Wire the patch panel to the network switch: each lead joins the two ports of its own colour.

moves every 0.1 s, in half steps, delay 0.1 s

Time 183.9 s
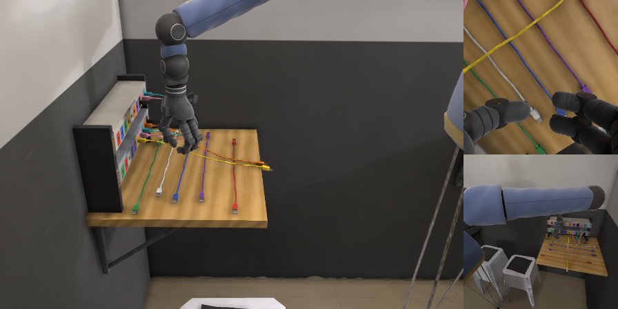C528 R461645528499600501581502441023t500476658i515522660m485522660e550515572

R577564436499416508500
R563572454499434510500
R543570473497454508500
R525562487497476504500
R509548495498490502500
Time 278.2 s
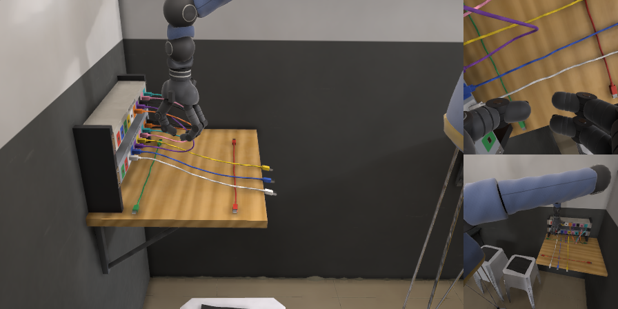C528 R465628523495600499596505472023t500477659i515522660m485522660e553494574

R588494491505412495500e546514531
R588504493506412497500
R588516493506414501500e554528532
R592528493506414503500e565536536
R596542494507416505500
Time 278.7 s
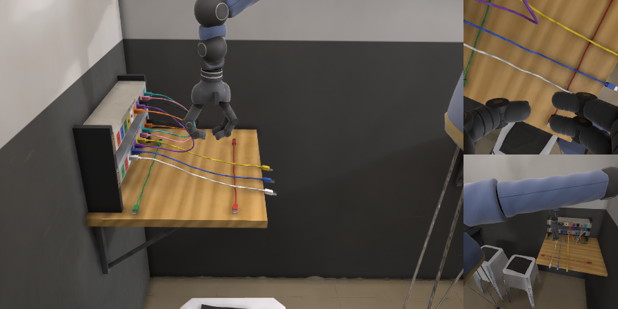C528 R489631521495600501586504551023t500477659i515522660m485522660e568500583

R600554494505418507500
R600568492501422510500
R596574492499428512500
R590576495497432510500
R586574496495434511500e586526526
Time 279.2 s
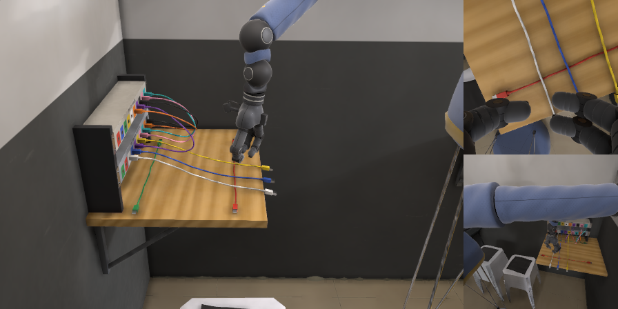C528 R514650520486599496532508594023t500477659i515522660m485522660e589509592

R568570496495448509500e563520519
R550566498495464507500e535520506
R528558499496480502500e512524501
R512548499498492502500e502526498
R504528500
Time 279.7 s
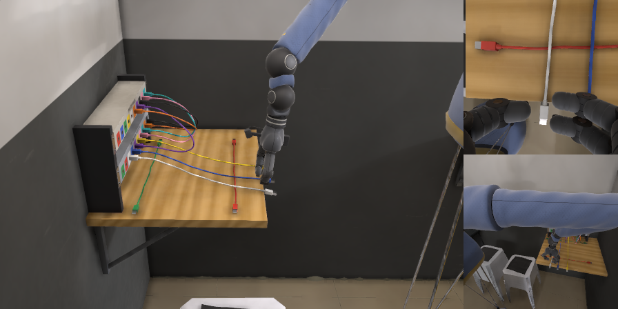C528 R525667519484598489502512599023t500477659i515522660m485522660e596515593

hold
hold
hold
R501508496497502504500
R501520496495506509500e521516504
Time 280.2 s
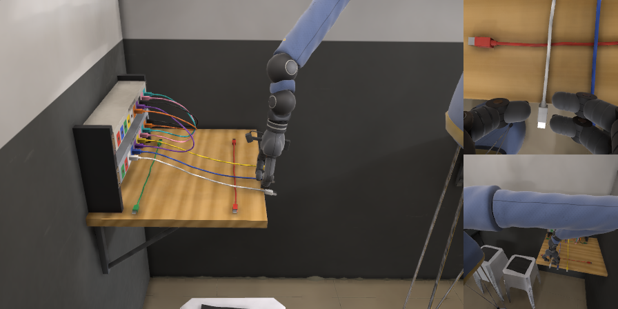C528 R525669519482598488503513599023t500477659i515522660m485522660e597515593

R504526500495508511500e527520505
R504524500497506508500e516518502
R502524498
R502522498498500502500
R502514498
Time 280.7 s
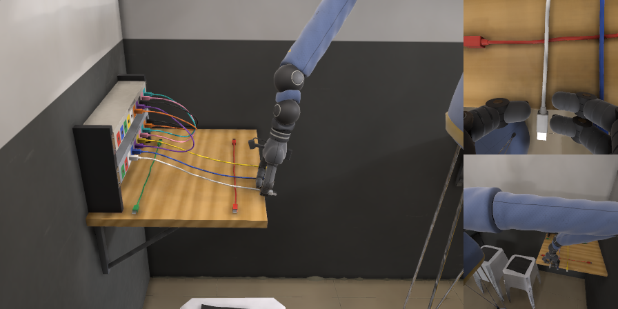C528 R525676519476596486506516599022t500477659i515522659m485522660e598519593

Ri500500501
Rt500505500i500497502m500495500
hold
Ri500497501
Rt500503500i500496501m500495500
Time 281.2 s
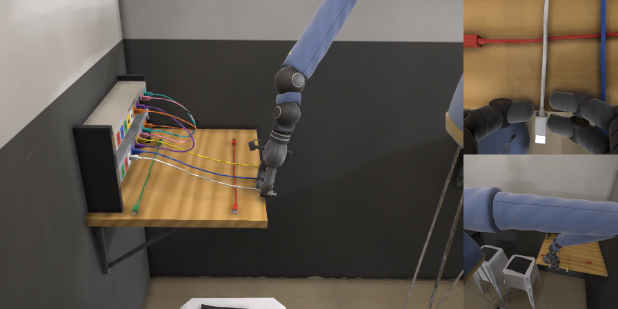C528 R525676519476596486506516599014t500481658i515518659m485518660e598520594

Rt500503500m500495500
Ri500497501
Rt500498500i500496501m500501500
Ri500496501m500501500
Ri500496501
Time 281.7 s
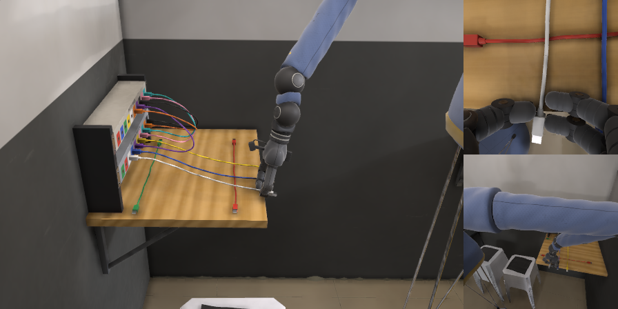C528 R525676519476596486506516598010t500482658i515513659m485516660e598520594

Ri500496501
Rt500499501i500496501
Ri500496501
Ri500496501
Ri500496501
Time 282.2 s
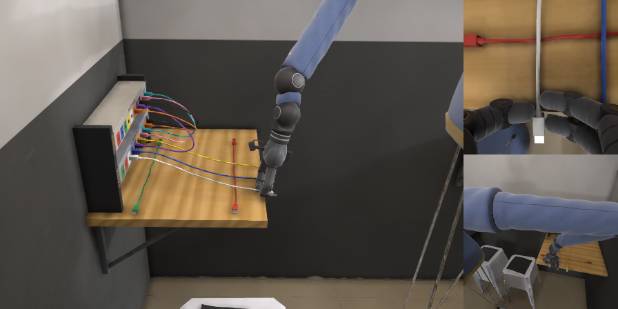C528 R525676519476596485506516598007t500481658i515507660m485516660e598520594

Rt500501501i500501500m500499500
Rt500504500i500499499m500496499
Rt500506498i500497497m500494497
Rt500507497m500494497
Rt500506498i500496498m500494497
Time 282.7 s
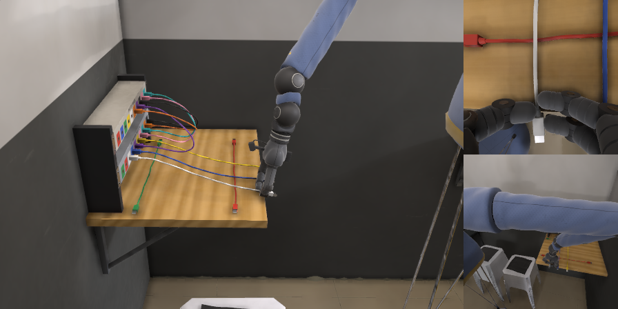C528 R525676519476596485506517598003t500484657i515505659m485514660e598520593

hold
hold
R496478499500504500500i500496498
R488458499500508500500
R482444498500510500500i500495498
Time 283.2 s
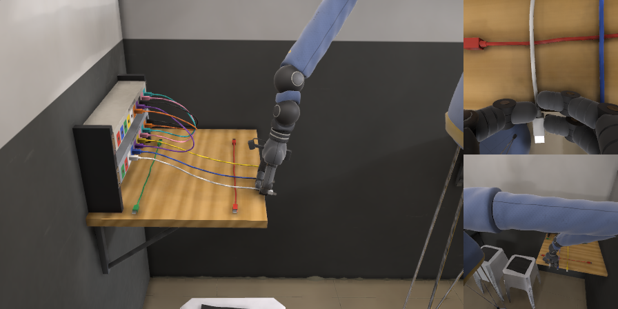C528 R523673519476596486509517598002t500485657i515505659m485514660e600518594

R478436499502516500500t500504499i500497499m500495499
R472428501502526498500t500502500i500498500m500497499
R464422502501538494500t500503499i500498499m500496499
R456422505499550492500t500504498i500496498m500495497e471478493
R450424506499560490500t500505498e457480491
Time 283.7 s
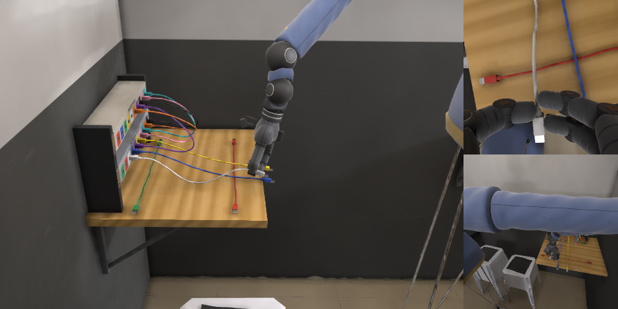C528 R515654520476597493536516592002t500484658i515505660m485514661e600514594

R449424508499564488500t500506497i500495497m500494497e450482490
R453426508499564488500m500493497e448482488
R451426510497564490500t500506497i500495497
R451430510497562490500
R451434512495564491500
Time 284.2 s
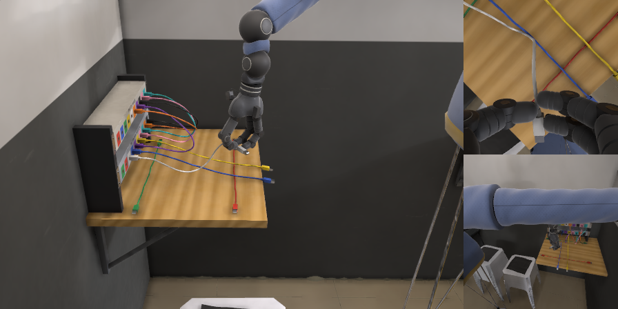C528 R502636524484599501582513556001t500485658i515504660m485514660e588509591

R449438512495564491500
R447444513495564493500
R445452515495564495500
R444458517495564495500
R446462517495564495500e457482481
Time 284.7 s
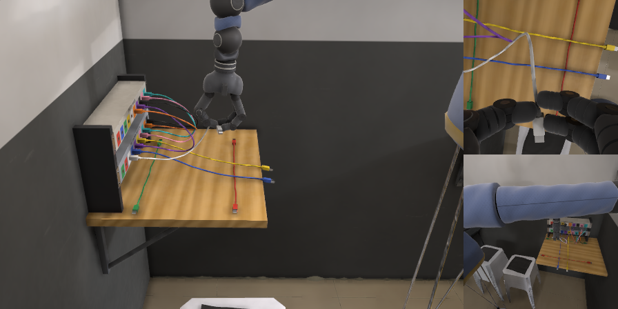C528 R487622529492600502600508499001t500485658i515504660m485514660e577505587

R446468517496564497500e457480481
R442474519496564497500
R442480521496564497500
R440486521496564497500
R440492523496564499500e459492479
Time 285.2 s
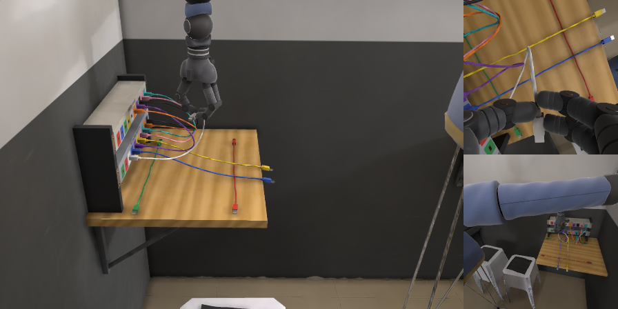C528 R471617535498600500582502443001t500485658i515504660m485514660e566503582

R438494524496564499500e457484477
R439494526494564501500e459490475
R438496524494564501500
R441498525496564500500
R440500523496562500500
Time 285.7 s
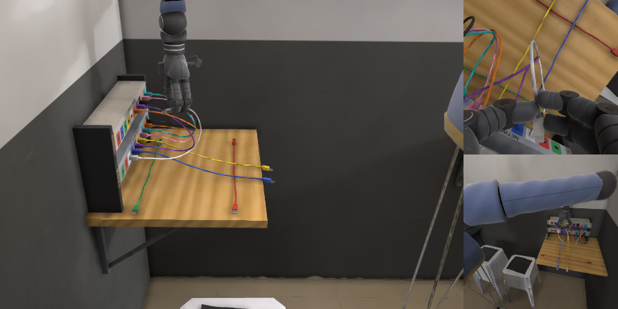C528 R454617542498600496535497406001t500485658i515504660m485514660e555501576

R438504522494554503500
R440510517496544502500
R447514511498528502500
R456518503500512502500
R464518500
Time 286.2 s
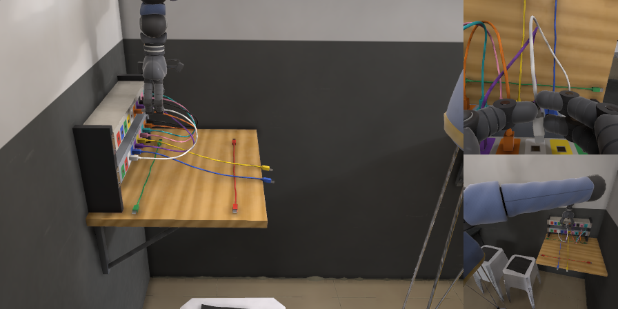C528 R438621546496600493502493400001t500485658i515504660m485514660e545505569

R472516499t500505498i500497498m500495498
R484508498t500503499i500498499m500496498
R496500499500498502500
Rm500496498e495496493
hold
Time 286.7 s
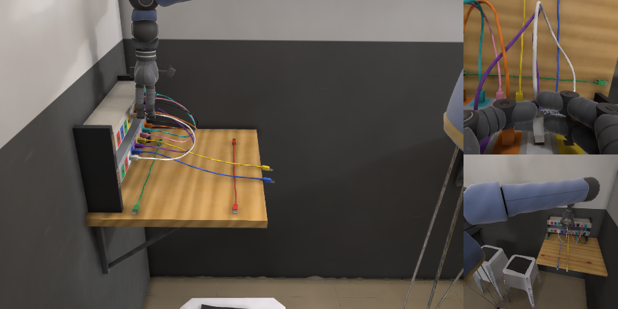C528 R434623546496600493503493400002t500484658i515504660m485514661e542506566

hold
hold
R502500498510500501500
R500500496516500500500
R495498495512500501500
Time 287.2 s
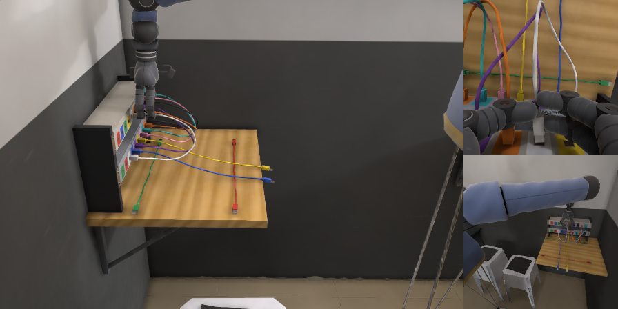C528 R434624546495600497503497400002t500484658i515504660m485514661e541506566

R494498497
R498498500502502500500
R500496500502506500500
R498496496502510500500
R495496491502516500500
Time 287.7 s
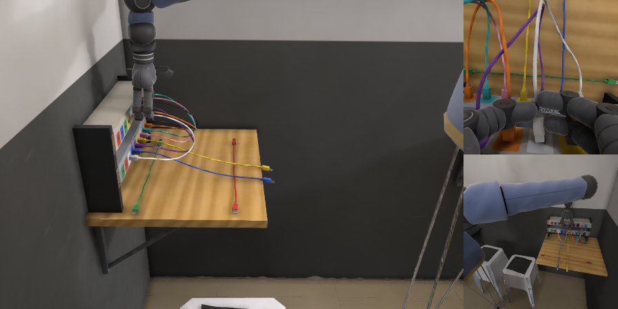C528 R432624546496600502499502400002t500484658i515504660m485514661e538506564

R495496489502516500500
R495496489502512500500
Rt500504498i500497498m500495498
Rt500505498
Ri500496498m500494498
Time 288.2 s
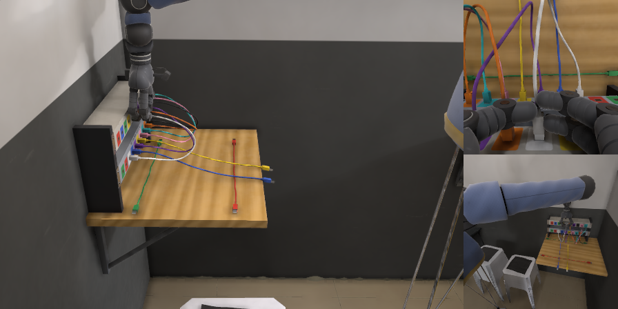C528 R431624545496600503490503401002t500484658i515504660m485514661e537506562

Rt500506497m500494497
Rt500507497i500495498m500493497
Ri500495497
Rt500509496i500494497m500492496
R496496497500498502500t500514492i500489493m500487493
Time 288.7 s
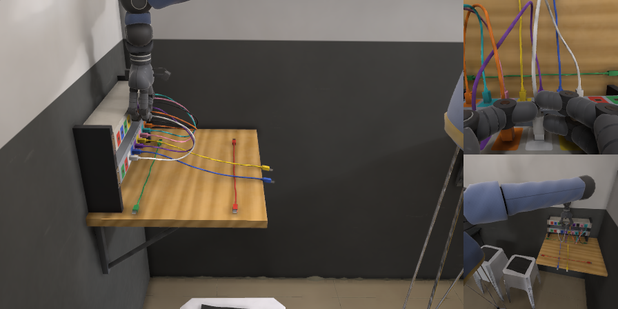C528 R431624545496600503490503401001t500485659i515503660m485513661e537506562

R492496497502494502500t500519488i500486490m500483490
R488496497502492504500i500486490
R483496496501492506500m500483490
R475498497501494508500
R465498496501498510500
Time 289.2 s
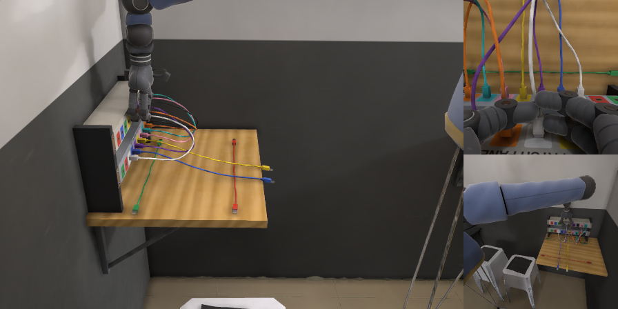C528 R429624545492600504495504400000t500486658i515503659m485513661e537507562

R471498493501504508500i500486491
R471496493499508506500
R479494493498508500500
R489494493499508494500
R495492495499502492500
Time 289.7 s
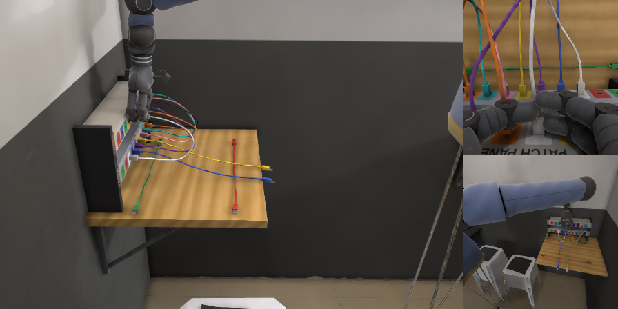C528 R429625545492600505488504401000t500486658i515502659m485513661e537507562

R501492494499494494500
R503492496500492496500
R507492495m500483490
R505492495500498498500i500486491
R505494495
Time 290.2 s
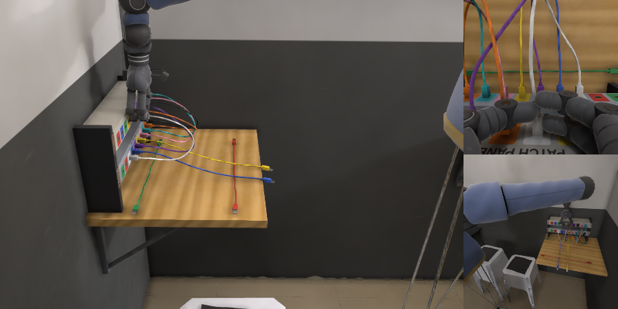C528 R429624545495600504492503400000t500486658i515502659m485512660e536507561

hold
hold
R501494496
R498494496
Rt500512492i500494494m500490493
Rt500500498i500508498m500501497
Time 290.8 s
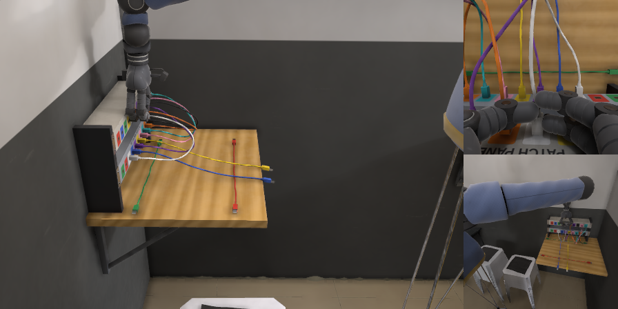C528 R429624545496600504492503400000t500486658i515502660m485512661e536507561

Rt500491501i500518500m500509499
Rt500490502i500519501m500510500
Rt500490503m500509501
Rt500494501i500506501m500504501
Rt500498500i500501500m500501500
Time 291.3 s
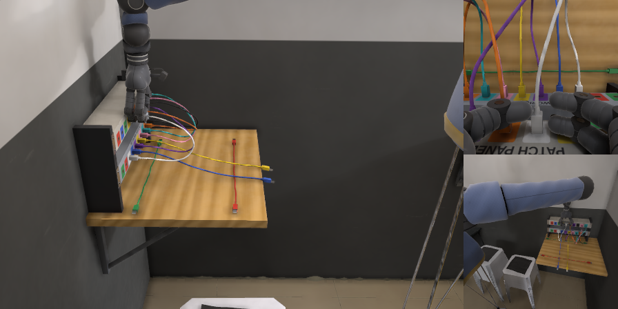C528 R429624544495600504492503400023t500477659i515522660m485522660e535507561

hold
hold
Rt500501500
hold
hold
R510478499500496500500
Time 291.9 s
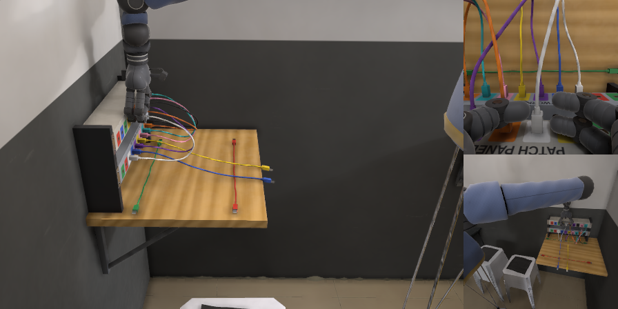C528 R429624545495600504492504400023t500476659i515522660m485522660e535507561

R522458499500490500500
R547450502498466500500
R569456504498440498500
R580468508500422496500e553470540
R580484508500412496500
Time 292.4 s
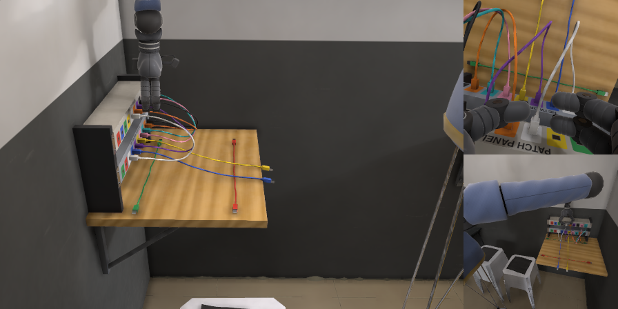C528 R442614546495600502531503405023t500476659i515522660m485522660e548500571

R579492506499408494500
R579492506499408494500
R579494506500408496500e550490530
R582496508501408496500
R584502508504408498500
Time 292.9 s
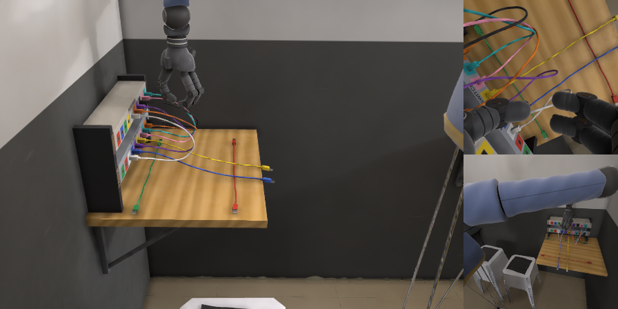C528 R462613549497600499592502461023t500476659i515522660m485522660e564496581

R588512507504408498500
R590522509504408498500
R592532509504408500500e572512531
R594546511504410503500e578518531
R598558510505412505500e591528533
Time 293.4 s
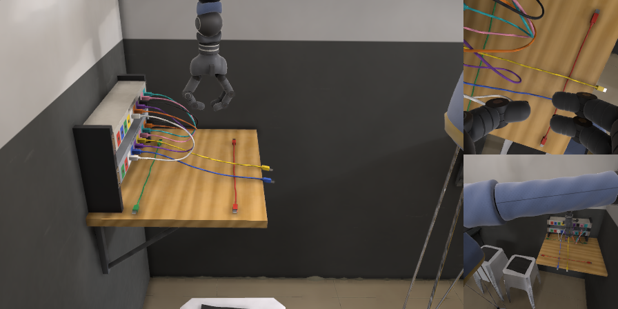C528 R486622552496600501590503544023t500476659i515522660m485522660e584499590

R596570510503418508500e596530531
R594582511501424508500
R590586511499428510500
R586586510497432510500
R586588512495436511500
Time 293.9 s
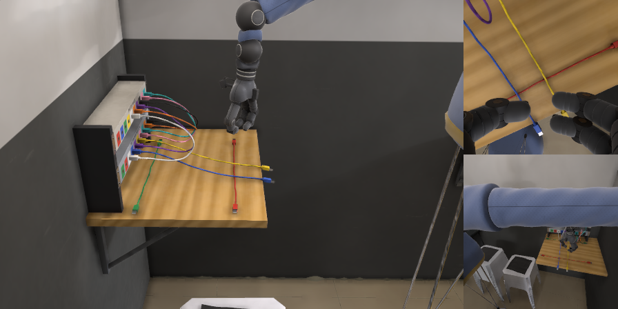C528 R510644555488599497539508592023t500476659i515522660m485522660e608508596

R580586510495440509500
R563580508497452508500
R545570505497466506500
R525558503496482502500
R512546501498492502500
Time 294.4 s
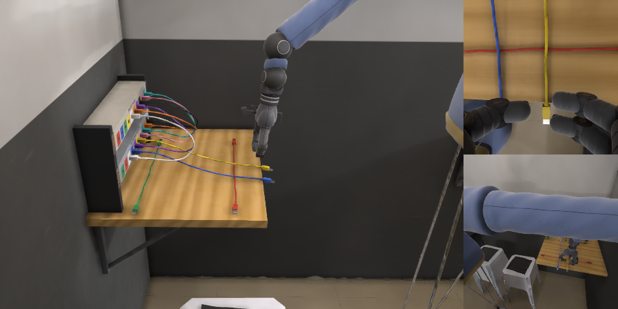C528 R524664557485598488502512599023t500476659i515522660m485522660e617511597

R504526498
hold
hold
hold
R502508500498500502500
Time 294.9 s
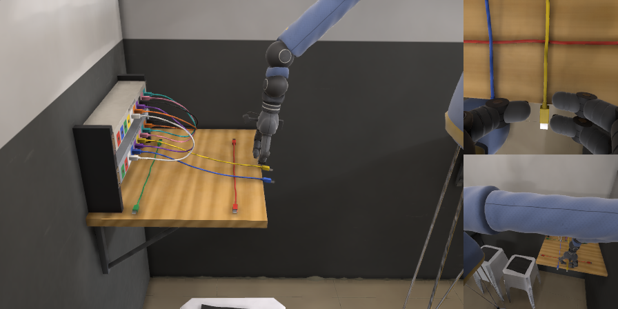C528 R524668557484598488500512599023t500476659i515522660m485522660e615512597

R502520502497498506500
R504524501497498506500
R504522500497498506500
R504522498e494512497
R504522498e488514497
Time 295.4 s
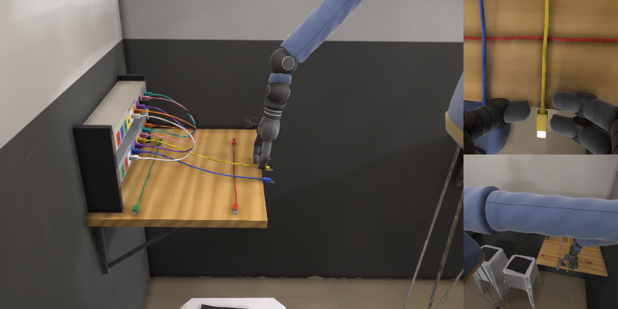C528 R524675557480597485498515599023t500476659i515522660m485522660e615514597

R504514498e488510497
hold
Rt500505500i500497502m500495500
hold
Rm500495500
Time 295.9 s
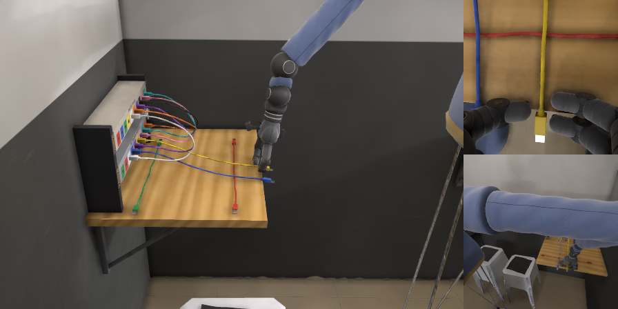C528 R525676557480597485498515599017t500480659i515519659m485519660e614514597

Rt500503500i500497501m500495500
Rt500503500i500497501m500495500
Rt500503500i500496501m500495500
Rt500498500i500496501m500499500
Rt500498500i500496501m500501500
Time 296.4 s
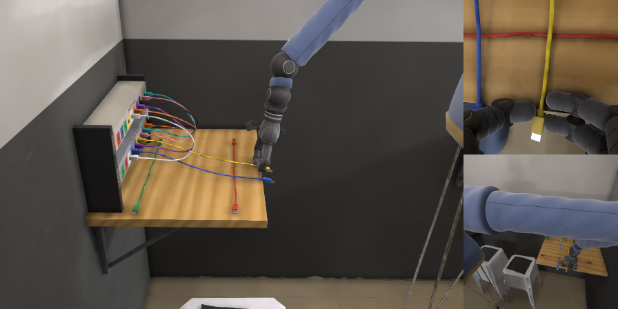C528 R525676557480597485498515599009t500483658i515514659m485514661e614514597

Ri500496501
Ri500496501
Ri500496501
Ri500496501
Ri500496501
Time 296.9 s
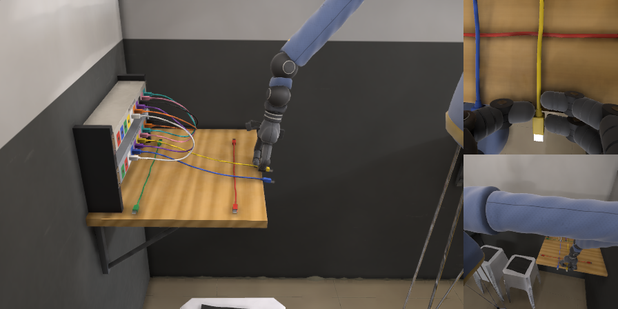C528 R525676557480597485498515599008t500481658i515508659m485516661e614514597

Ri500496501
Rt500500501i500499501m500499500
Rt500503500i500500499m500497499
Rt500506498i500498498m500494497
Rt500507498i500496498m500493497
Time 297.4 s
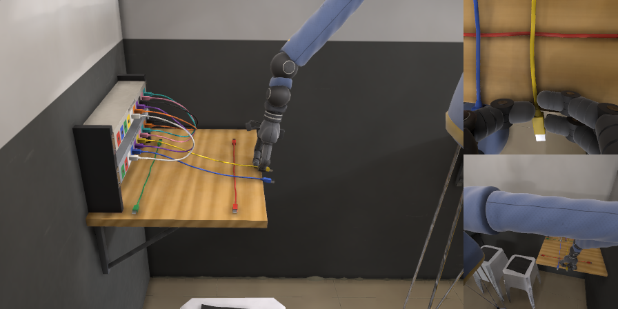C528 R525676557480597485498515599004t500483658i515505659m485514660e614514597

Rt500506498i500496498
Rt500506498
Ri500496498
hold
Rt500506498m500494497
R498488500500502500500
R492468499500506500500
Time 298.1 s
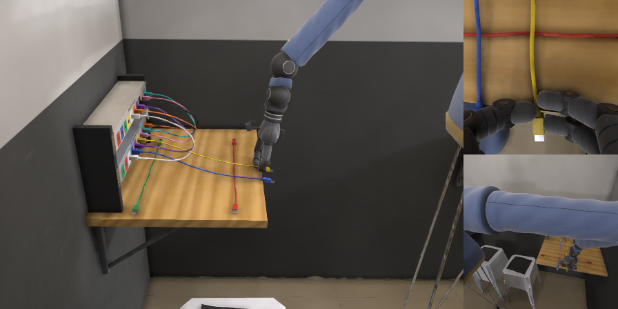C528 R525676557480597485499515599002t500484658i515504659m485513660e614514597

R486448498500510500500i500496498m500494498
R481438496500514500500t500503499i500498499m500496499
R475432491502522498500
R464422486501534496500t500504499i500497499m500495498
R459420481501546494500t500503499
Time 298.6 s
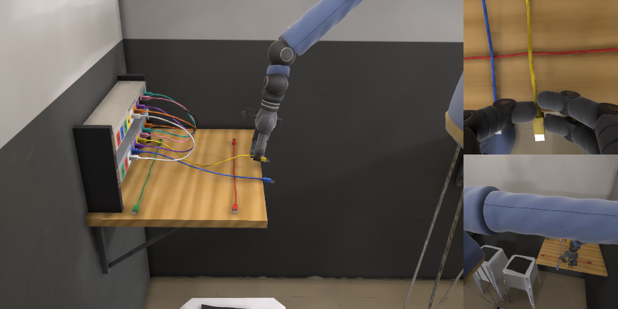C528 R519662556479597488513515598002t500484658i515505660m485514661e618512597

R455424475499556492500t500504498
R452428472499562490500t500505498i500496498
R450428472499564490500t500506497i500495497m500494497
R450426472499564492500m500493497
R452428472497566492500t500507497i500494497e434486490
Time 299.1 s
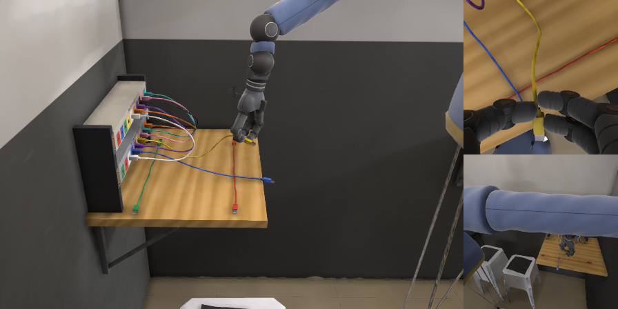C528 R507643551483598497563513577002t500485658i515504660m485514661e608510596

R450432472495566493500m500493496e430480488
R448436474495564493500t500507496e430484484
R449444476495564493500m500492496
R447448478495564495500
R445454481496566497500
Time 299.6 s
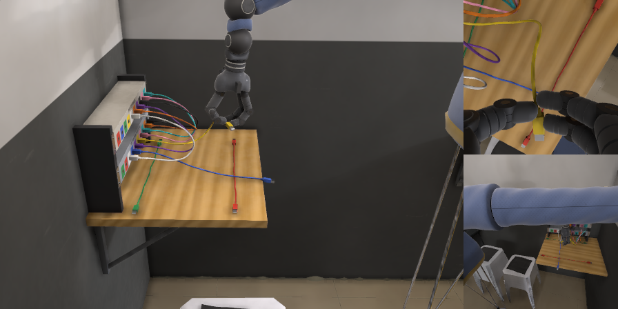C528 R493627545489599501596510527001t500485658i515504660m485513661e591506592

R447460480494566497500
R445466482494566497500
R443472483496564499500e441490477
R441478483496564500500e441488475
R442482485496564500500
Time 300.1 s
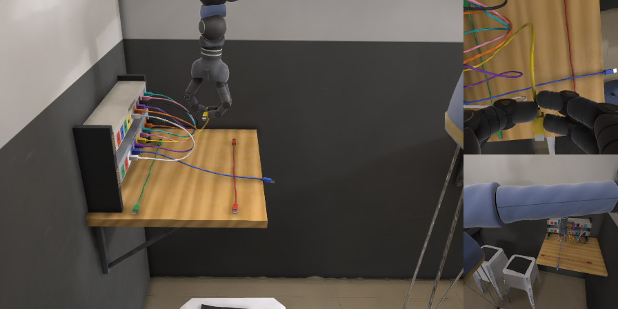C528 R478618541493600501594507467001t500485658i515504660m485513661e575504587

R440486487496566500500
R440492489496566500500
R440496489496566502500
R440496489498564502500
R440496489498564502500e446506468
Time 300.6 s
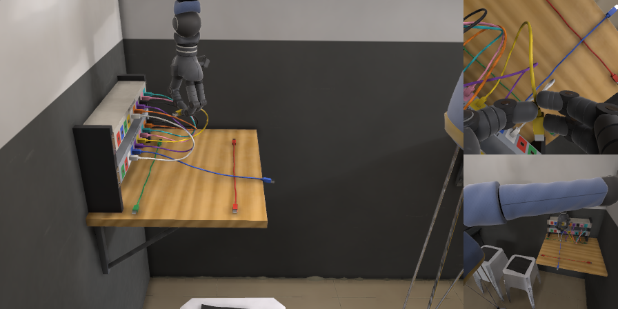C528 R461617538494600501558504419001t500485658i515504660m485513661e561505579

R438496489499566504500e446506470
R438500489499562504500e447510466
R439506491499552504500e449510464
R443514493499538504500e449516466
R449516496499522504500
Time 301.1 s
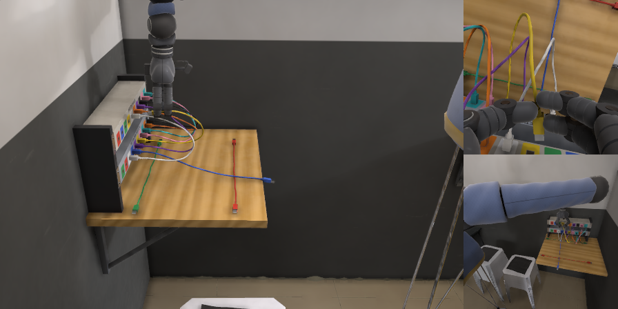C528 R444618536493600502508503400001t500485658i515504660m485513661e547506571

R459518497500508502500
R468518500
R475512497
R490504499500498502500t500505498i500496498m500494498
Rt500503499i500498499m500495498
